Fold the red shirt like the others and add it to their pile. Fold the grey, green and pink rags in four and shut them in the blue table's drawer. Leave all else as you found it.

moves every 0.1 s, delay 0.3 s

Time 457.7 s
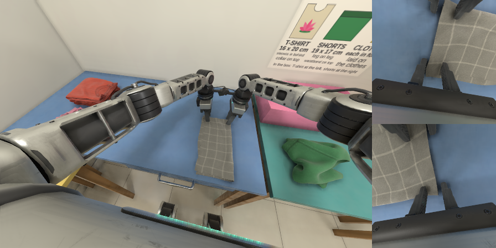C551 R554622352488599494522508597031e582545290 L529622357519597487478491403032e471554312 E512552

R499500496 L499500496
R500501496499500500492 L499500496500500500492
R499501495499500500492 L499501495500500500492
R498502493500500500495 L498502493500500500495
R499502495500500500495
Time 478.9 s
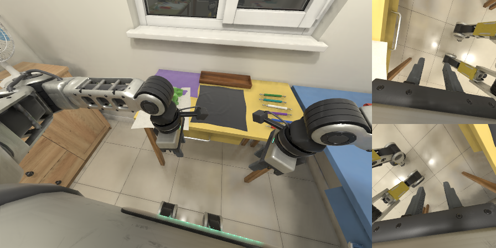C551 R553592288489599509561500579041e623526252 L496592299520598498487500401041e414546312 E512552

B500500522
B500500516
R500500499 L501500500 B500500509
hold
hold
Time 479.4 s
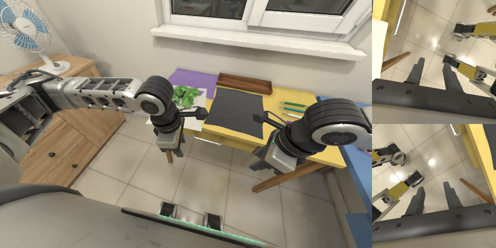C551 R553592288489599509561500579041e623526251 L496592299520598498487500401041e414546312 E512552

hold
hold
E499498
E489484
E477466
E470457
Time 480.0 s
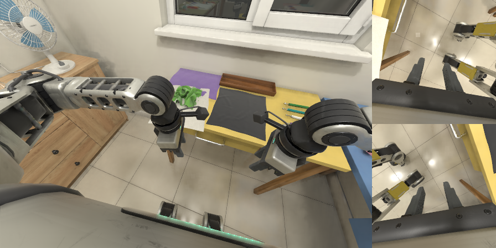C551 R553592288489599509561500579041e623526251 L496592299520598498487500401041e414546312 E512552

E476466
hold
hold
hold
hold
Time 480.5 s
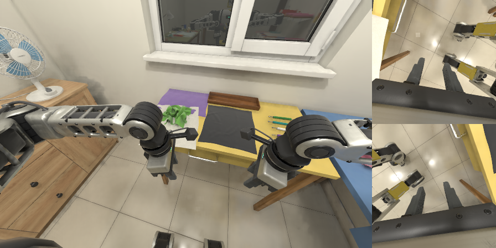C543 R547595291488599508552500585041e620529262 L489595297520598500497500400041e407549301 E506543

hold
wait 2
B507500505
B520500515
B534501526
B546502534
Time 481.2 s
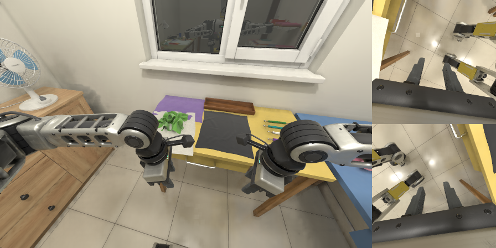C541 R546596291488599507551500586041e620529264 L488596296520598500499500400041e405550299 E505542

B555502540
R499500501 B558502543
B557502543
B552502540
L499500499 B543501533
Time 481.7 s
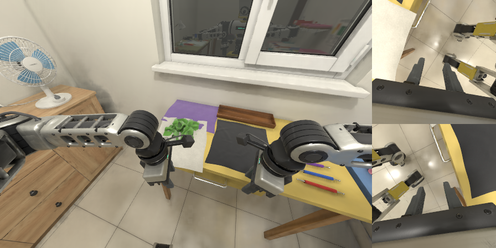C541 R546596291488599508551500586041e620529258 L488596296520598500499500400041e406549298 E505542

B531501523
B517501512
R501499498
L501499499
hold
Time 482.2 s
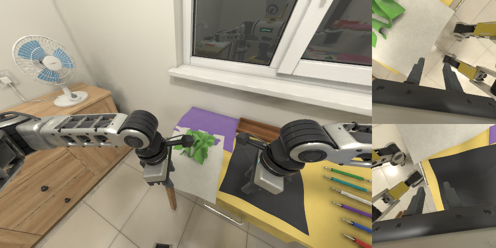C542 R546596291488599507551500586041e620529262 L488596296520598500499500400041e405549298 E505542

hold
hold
hold
hold
R496501508501504501500 L497501510500493500500
